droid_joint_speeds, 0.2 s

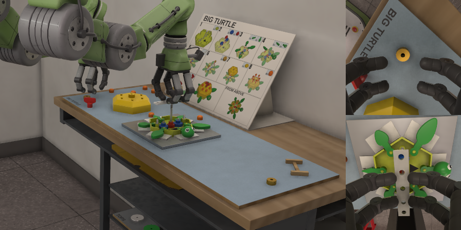R joints -27 -9 69 46 129 136 -113, 474 4 92, 0 0 -100, 0 -100 0, 13, tips 18 -15 130, 18 13 130, -18 14 130, -18 -15 131. L joints 25 -17 49 76 128 138 -40, 419 357 36, 1 -1 -100, 79 61 0, 39, tips 18 28 131, 18 -27 131, -18 -27 131, -18 27 130. Torso joints 725. Base. Camera -344 -1142 522, 55 77 -31, 82 -57 5

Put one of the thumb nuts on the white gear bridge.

[0.00, 0.01, -0.03, 0.00, 0.02, -0.02, 0.01, 1.00, 0.000, 0.000, 0.000, 0.000, 0.000, 0.000, 0.000, 0.000, 0.000, 0.000, 0.000, 0.000, 0.00, 0.03, -0.10, 0.02, 0.08, -0.11, 0.07, 0.76, 0.000, -0.028, 0.000, 0.000, 0.025, 0.000, 0.000, 0.023, 0.004, 0.000, -0.026, 0.000, 0.000, 0.000, 0.000, 0.00]
